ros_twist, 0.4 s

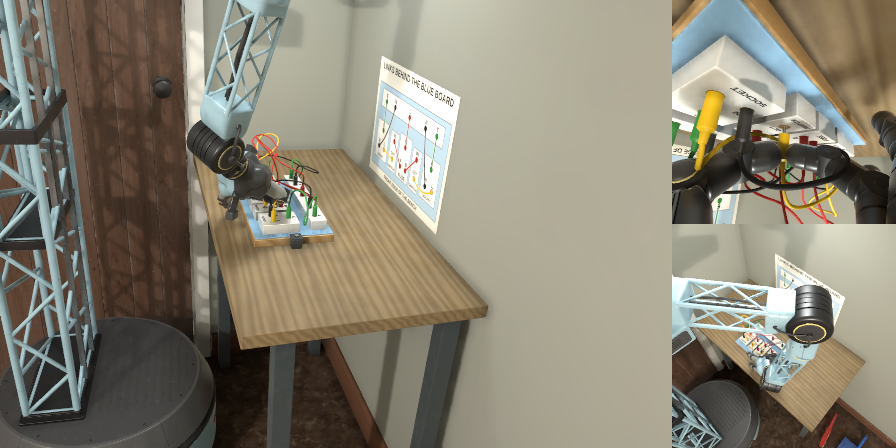R 423 -137 71, 42 61 -67, -84 54 -3, 2, tips 0 -14 159, 30 92 177, 0 12 162, -30 92 177. Camera 265 -1342 616, 24 86 -44, 97 -23 8

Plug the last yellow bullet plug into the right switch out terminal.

twist: {linear: {x: -0.001, y: -0.001, z: -0.005}, angular: {x: -0.01, y: -0.01, z: 0.01}}
gripper: {position: 0.000}
thumb: {thumb_x: 0.000, thumb_y: 0.015, thumb_z: -0.010}
index: {index_x: 0.000, index_y: 0.005, index_z: -0.004}
middle: {middle_x: 0.000, middle_y: -0.024, middle_z: -0.019}
ring: {ring_x: 0.000, ring_y: 0.003, ring_z: -0.002}
